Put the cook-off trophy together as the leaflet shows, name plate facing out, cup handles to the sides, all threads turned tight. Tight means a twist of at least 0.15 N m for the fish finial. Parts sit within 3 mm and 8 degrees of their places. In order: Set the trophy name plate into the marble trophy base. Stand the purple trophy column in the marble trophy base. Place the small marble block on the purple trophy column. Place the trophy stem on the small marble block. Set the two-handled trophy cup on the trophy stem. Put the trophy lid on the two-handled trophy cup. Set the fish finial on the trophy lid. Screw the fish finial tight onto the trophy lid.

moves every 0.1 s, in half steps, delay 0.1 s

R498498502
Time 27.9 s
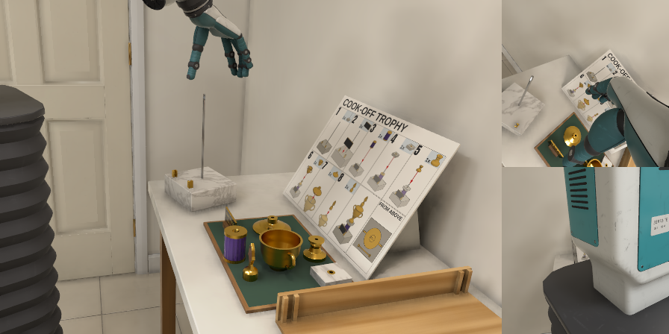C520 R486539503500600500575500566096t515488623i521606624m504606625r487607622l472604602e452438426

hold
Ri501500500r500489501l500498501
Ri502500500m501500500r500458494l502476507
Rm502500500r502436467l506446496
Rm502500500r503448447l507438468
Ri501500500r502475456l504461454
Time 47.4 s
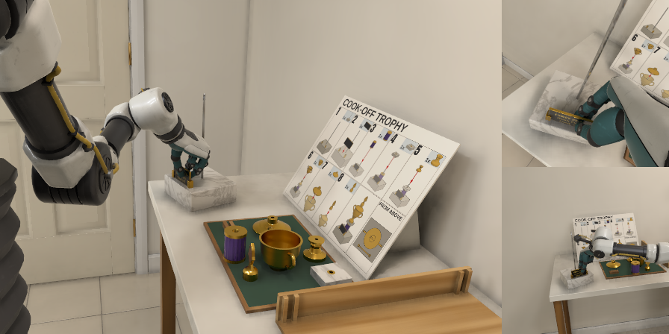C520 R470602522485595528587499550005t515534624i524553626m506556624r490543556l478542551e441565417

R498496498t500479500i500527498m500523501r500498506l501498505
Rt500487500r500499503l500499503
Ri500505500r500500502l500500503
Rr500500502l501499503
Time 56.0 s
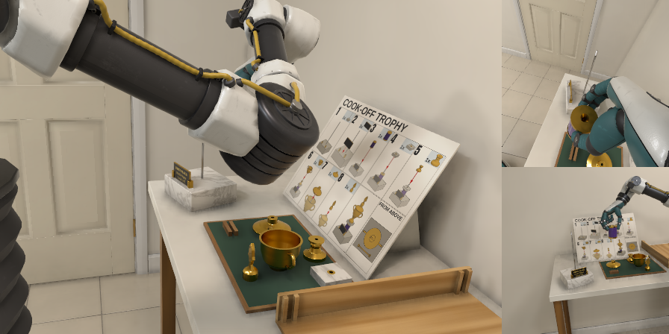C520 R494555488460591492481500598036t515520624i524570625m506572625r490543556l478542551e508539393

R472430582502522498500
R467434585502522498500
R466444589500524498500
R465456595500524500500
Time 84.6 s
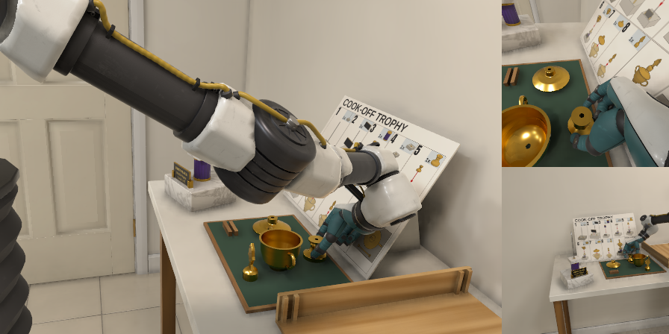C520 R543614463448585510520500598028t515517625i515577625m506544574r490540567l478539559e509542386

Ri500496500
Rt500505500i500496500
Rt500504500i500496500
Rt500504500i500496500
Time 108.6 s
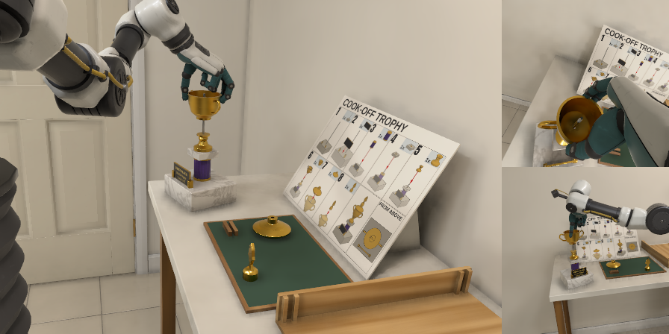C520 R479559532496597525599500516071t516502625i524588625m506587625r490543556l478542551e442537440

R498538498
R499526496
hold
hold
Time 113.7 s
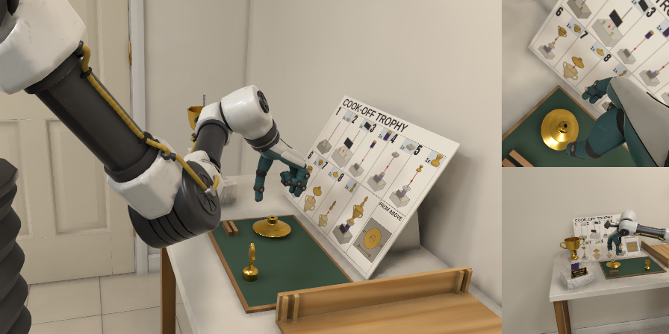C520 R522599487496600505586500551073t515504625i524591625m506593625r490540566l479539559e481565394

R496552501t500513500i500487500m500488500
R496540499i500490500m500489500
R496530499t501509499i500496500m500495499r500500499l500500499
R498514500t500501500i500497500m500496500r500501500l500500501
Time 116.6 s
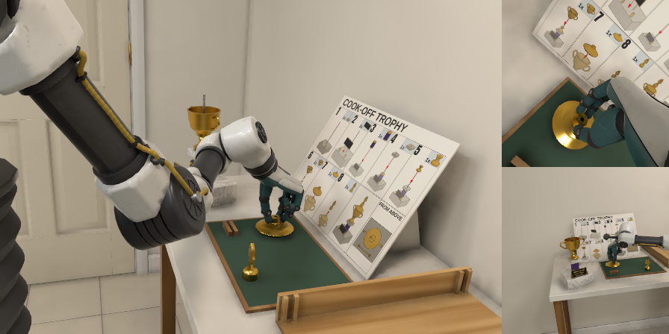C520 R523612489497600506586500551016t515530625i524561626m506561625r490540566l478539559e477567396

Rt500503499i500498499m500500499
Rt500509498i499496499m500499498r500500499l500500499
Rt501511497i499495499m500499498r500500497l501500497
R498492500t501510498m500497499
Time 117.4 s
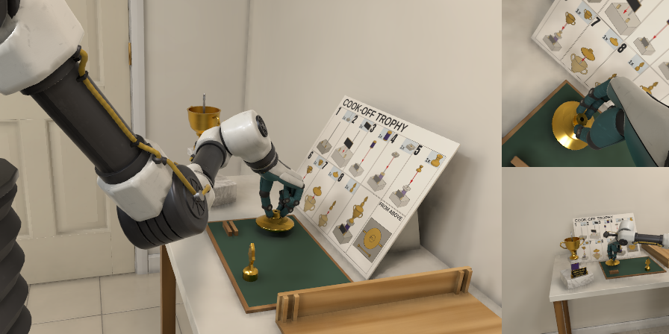C520 R523607489497600506586499551014t515531624i524561625m507559625r490540562l479539556e478566396

R487392512t502515496i499491497r500500497l500500498
R476390525t502516495m499493497l500500498
R460396540498500502500i498490496r500501497l500501498
R452402551l500501498
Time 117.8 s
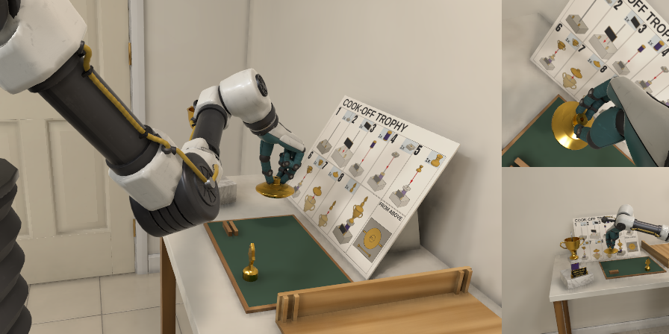C520 R521587491497600507586499551013t515531624i524560626m506558625r490540559l479539553e481563400

R446404558t502516495
R444406557
R445406555r499501499l500501499
R443408555
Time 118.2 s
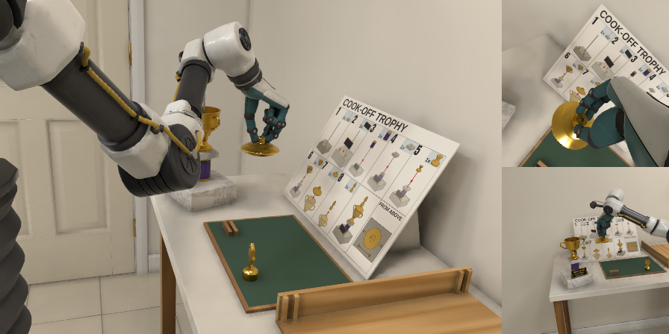C520 R511569502496600506586500551013t515531624i524560625m506558624r491541557l479540552e472556417

R442410557
R438414560m500494498r500502500
R433420561
R427430564
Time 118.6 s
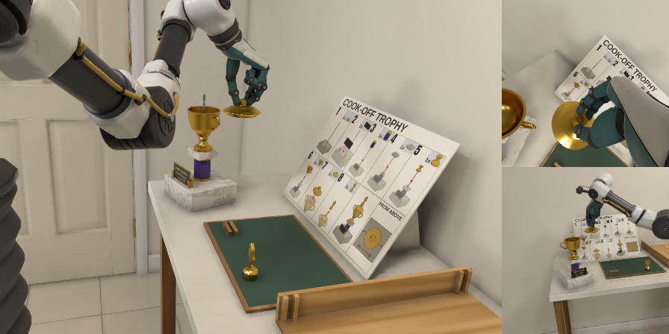C520 R500552514496600505586501551013t515531624i524560625m506558624r490542556l478541551e460545433

R422450567
R420474566
R430498556
R446510539
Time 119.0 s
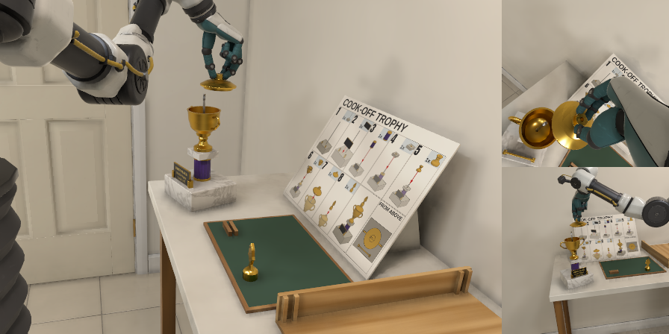C520 R485542528496600505586501551013t515531624i524560625m506558625r490543556l478541551e448530443

R471510518
hold
hold
hold
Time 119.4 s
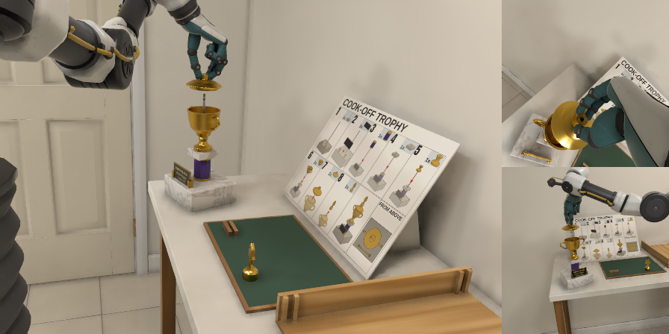C520 R478544533496600505586501551013t515531624i524560625m506558625r490543556l478541551e444526445

hold
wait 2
R498500498
R501504496
R501508494
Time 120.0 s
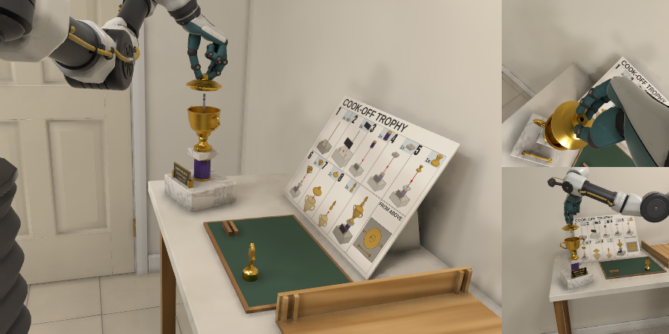C520 R478544533496600506586500551013t515531624i524560625m506558625r490543556l478541551e444527445

R499508494
R499508496
R498506498502500498500
R497508497
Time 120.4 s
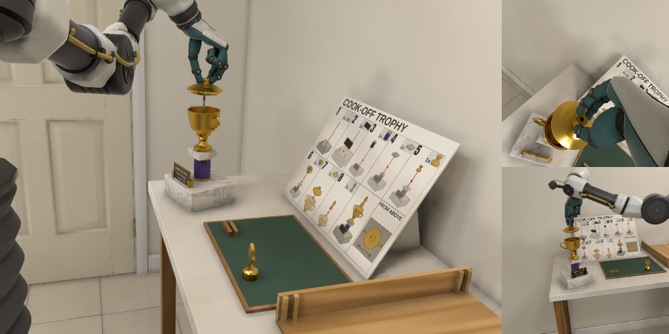C520 R479547533496600505586500551013t515531624i524560625m506558625r490543556l478541551e444529444

R497508497
R497508497500500500500
R498508498
R498508498t503516495i498489496r500500499
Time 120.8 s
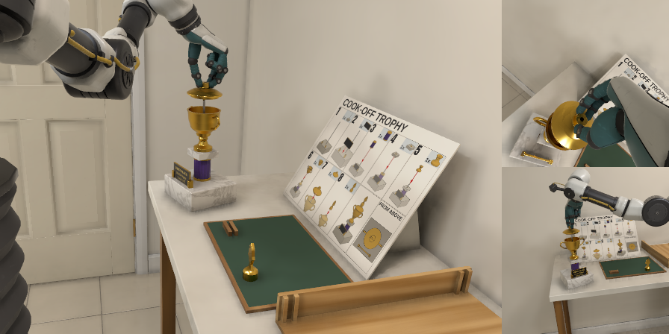C520 R479549533497600506586500551013t515531624i524560625m506558625r490543556l478541551e444530443

R498508498
R498508498
R498508498
R499508496
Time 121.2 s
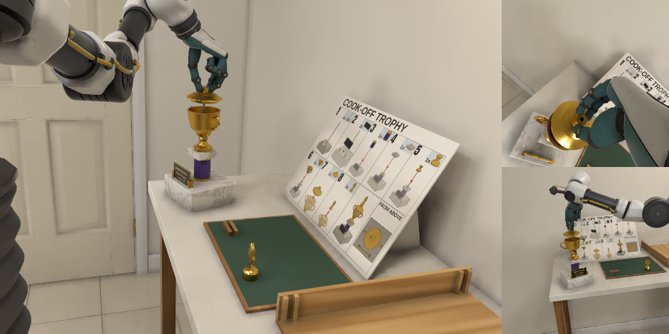C520 R479552533497600506586500551013t515531624i524560625m506558625r490543556l478541551e444531443

R499508496
R498508498
R498508498
R498508498
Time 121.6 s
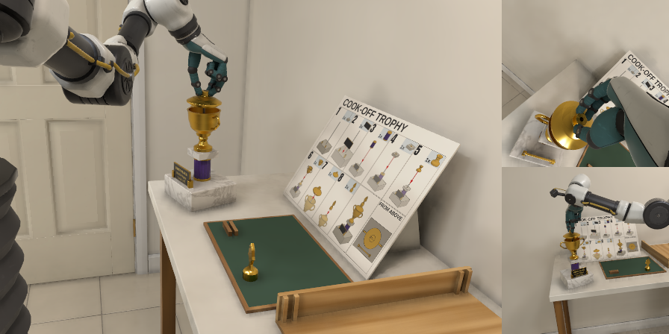C520 R479554533497600506586500551013t516531624i524560625m506558625r490543556l478541551e444533442

R498508498
R498508498
R498510498t501517495m500496498
R498510498
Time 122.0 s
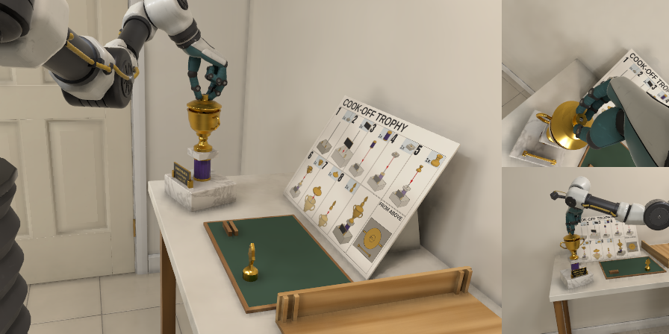C520 R479557533497600506586500551013t516531624i524560625m506557625r490543556l478541551e444534442

R498508498
hold
hold
R498500498t502513496i498492497m500497498
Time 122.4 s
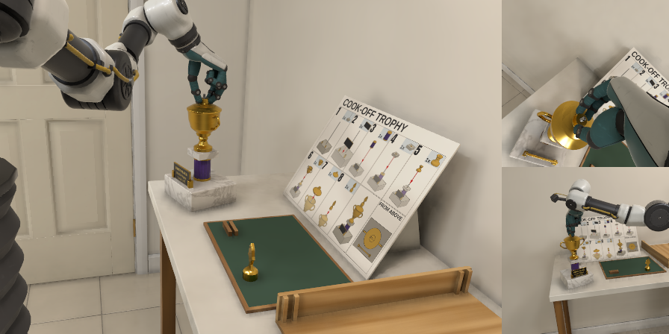C520 R479558533497600506586500551013t515531624i524559625m506558625r490543556l478541551e444534441

Rt500504499i499497499m500499499
Rt500499500i500501500m500501500
R499498496t500497500i500503500m500503500
Rt500495500i500505500m500505500
R497496497t500485500i501517500m500518501r500498504l500500503
Rt500488500i500514500m500516501r500499504l500499503
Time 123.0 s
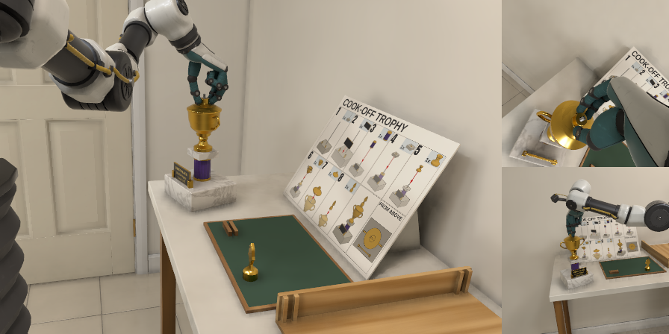C520 R479559533497600506586500551019t515527625i524562625m506560624r490543556l478541551e444535441

Rt500493500r500498507l501498506
Rl500499504
Rr500500504l500500503
Rr500500502l500500502
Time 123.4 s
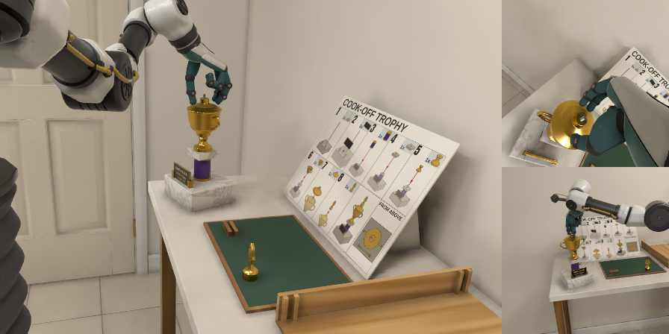C520 R479559533497600506586500551045t515516625i524576625m506576625r490541562l479540556e444535441

Rr500500502
R498492498
R499470494r500500502l500500501
R506450483
R519456453
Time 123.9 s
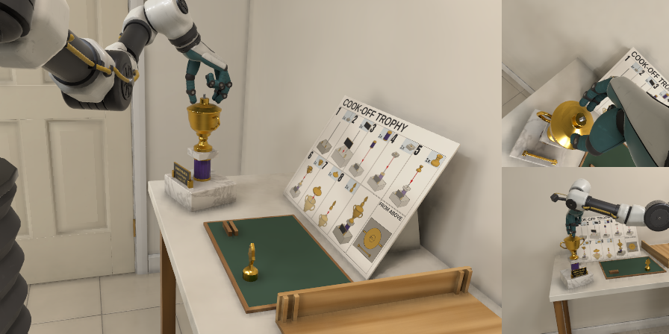C520 R479557533497600506586500551045t515517625i524576625m506576625r490541565l478540558e444534442

R534482421498500500500l501500501
R542506401
R546520395498498500500
R542532395
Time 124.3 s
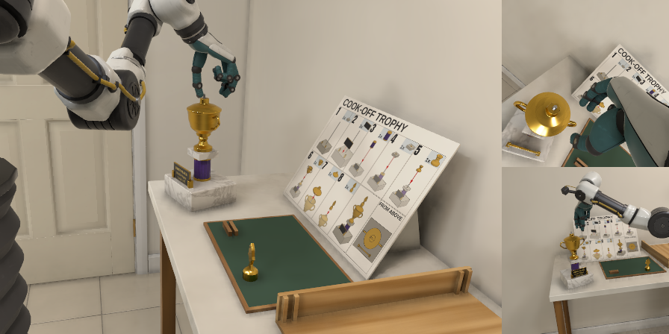C520 R485553520497600506586500551045t515517625i524576625m506576625r490541566l479540559e449543436

R539538398497498497500
R537544400
R534546401
R533548399498498500500
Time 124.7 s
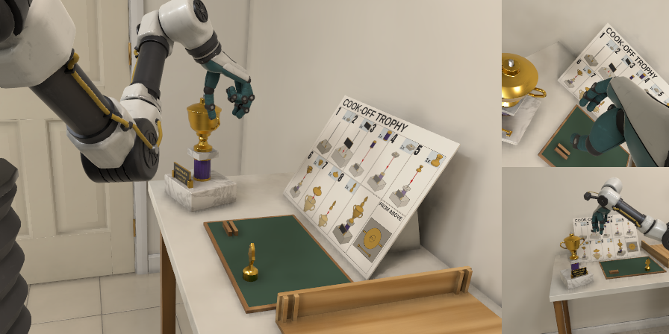C520 R493561500498600505585499552045t515517625i524576625m506576625r490541566l479540559e459559421

R533550399
R530552400498500500500
R526550401
R524552401496500499500
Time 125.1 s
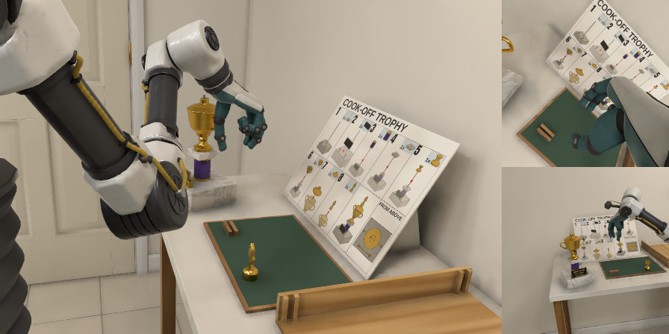C520 R501571480498600505585499553045t515517625i524576625m506576625r490541566l479540559e473568399

R524552403496500499500
R522556402
R519556406498502500500
R518560408496502499500
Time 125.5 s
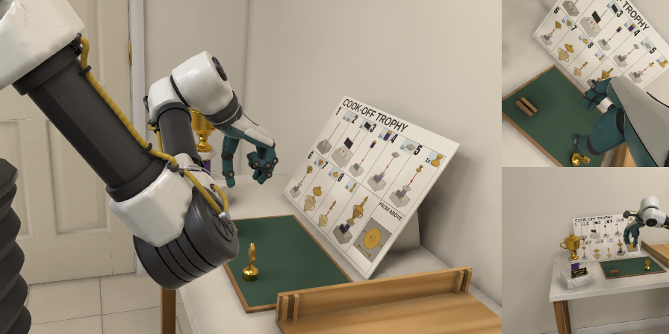C520 R506582461499600503585499552045t515517625i524576625m506576625r490541566l479540559e491564371

R517558416
R511550431496500501500
R507538450496500501500
R501520476
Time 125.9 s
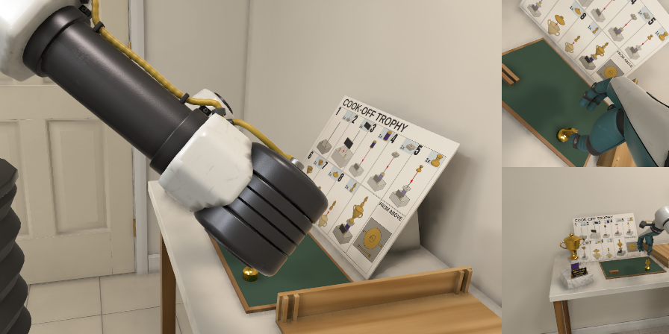C520 R510594443500600501586499552045t515517625i524576625m506576625r490541566l479540559e510542352

hold
R498500502
hold
hold
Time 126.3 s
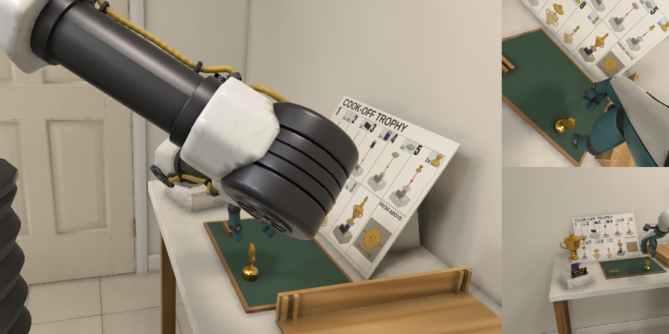C520 R510597440500600500586500552045t515517625i524576625m506576625r490541566l479540559e514534351

hold
hold
hold
R495498505
hold
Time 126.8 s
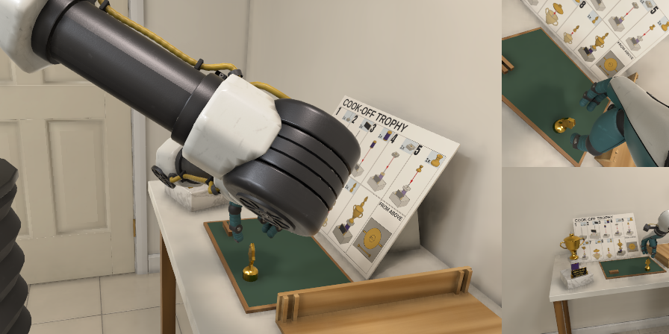C520 R511597440500600500586500552045t515517625i524576625m506576625r490541566l479540559e514534351

R497500505
hold
hold
hold
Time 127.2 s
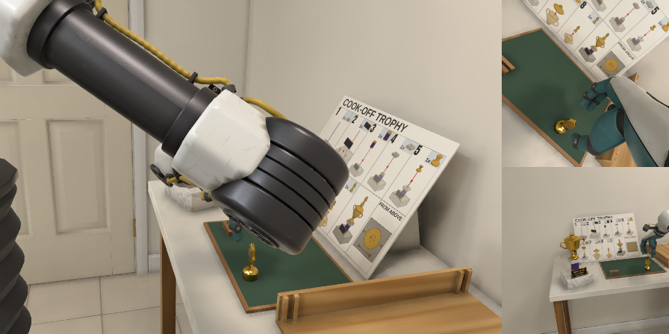C520 R510597440500600500586500552045t515517625i524576625m506576625r490541566l479540559e512538350

R498518502
R497538503500502498500
R495554503
R495558503
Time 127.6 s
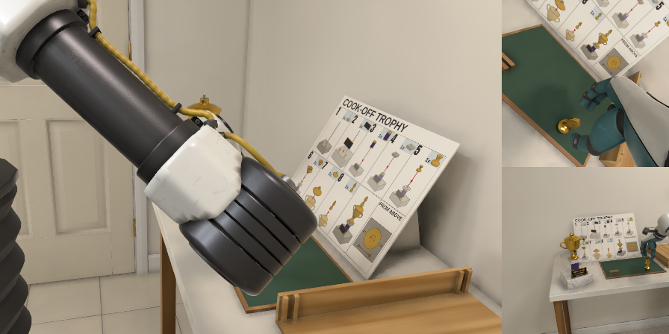C520 R510602441500600500586500551045t515517625i524576625m506576625r490541566l479540559e505547348

R498558502
R498554502
R498544502
R498530502
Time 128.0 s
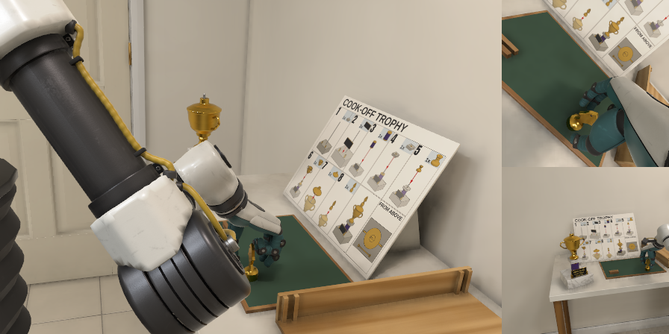C520 R510614441500600500586500551045t515517625i524576625m506576625r490541566l479540559e492561347

R498514500
hold
hold
R498498502
hold
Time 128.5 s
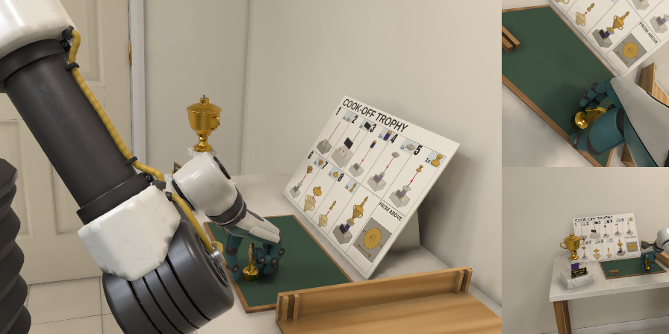C520 R510617441500600500586500551045t515517625i524576625m506576625r490541566l479540559e488564347

Rt500506500i500496500m500495500
hold
Ri500496500m500495500
Rt500505500i500496500m500495500
Rt500505500i500496500m500495500
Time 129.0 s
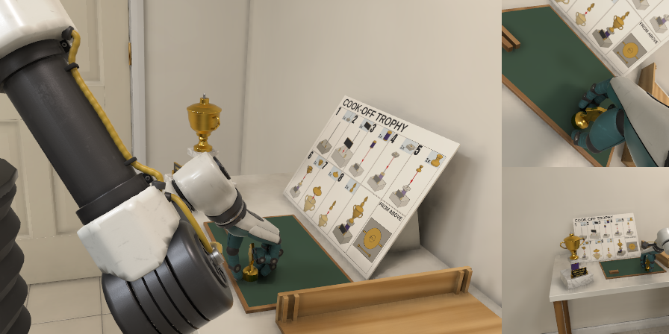C520 R510617441500600500586500551034t515522625i524572625m506571625r490541566l479540559e488564347

Rt500505500i500496500m500495500
Rt500505500i500496500m500495500
Rt500505500i500496500m500495500
Rt500501500i500496501m500499500
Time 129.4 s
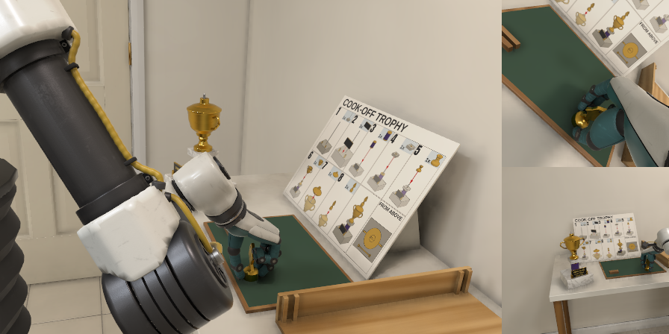C520 R510617441500600500586500551024t515527625i524567625m506566626r490541566l479540559e488564347

Ri500496500
Rt500504499i500499500m500498499
Rt501511497i499498498m500495498r500500499l500500499
Rt501517495i499495498m500492497r500500497l500500497
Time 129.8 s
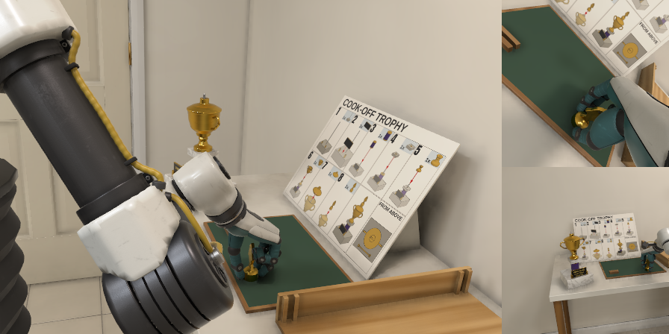C520 R510617441500600500586500551023t515527625i524565626m506565626r490541566l479540559e488564347

Rt502520494i499492498m500490497
R500484502i499491498r500500497
R500460502t501518495r500500497l501501498
R500432502m499490496l501501498
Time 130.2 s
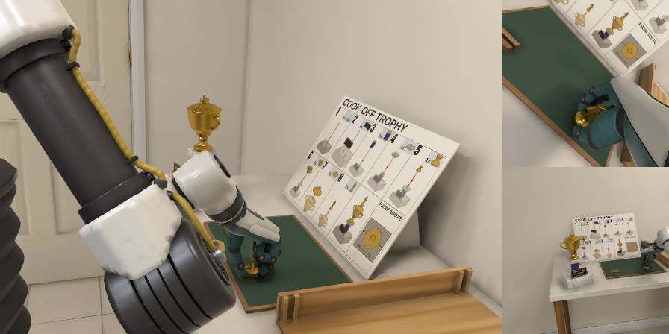C520 R510615441501600500586500551020t516530624i524565625m506565626r490541563l479540557e489563347

R498412502r500500497l501501498
R494408507500498500500r500500497l500500498
R492416519500494500500
R490426528500490502500t500517495r500501497l500500498
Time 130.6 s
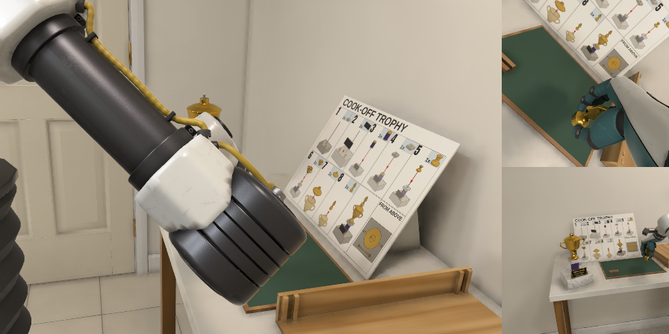C520 R510599441501600501586499552020t516530624i524565625m505564626r490541560l479541554e503550348

R484428546500484502500
R478426565498478500500
R474424582500474500500r499501498l500501499
R468424589500472500500
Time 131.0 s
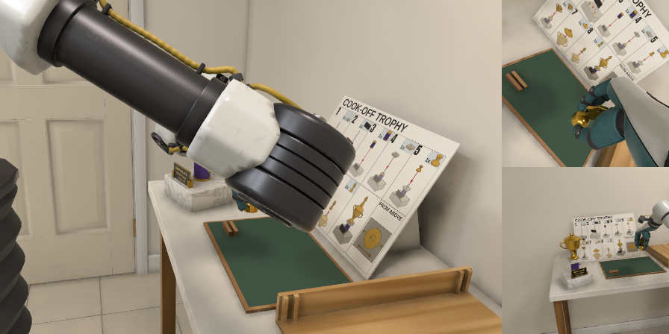C520 R508585451500600500579500561020t516530624i524565625m505564626r490541557l479541552e514536357

R470424590500470500500
R470426588500470500500
R472426588502470498500
R470426588502470498500
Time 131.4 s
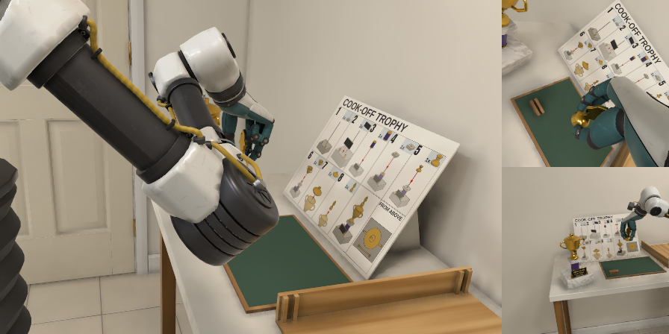C520 R502570468499600500565500576020t516530624i524565625m505564626r490542556l478542551e499557375

R468428587500470498500
R468428589500470500500
R466432591500470500500
R465434593502470498500
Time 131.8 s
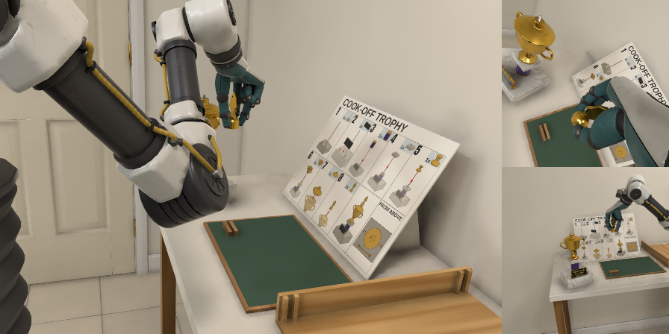C520 R496557486499600500548500588020t516530624i524565625m505564626r490542556l478542551e484561401

R463440594502470498500
R462446596502468498500
R460458598500468498500
R459470602500468500500
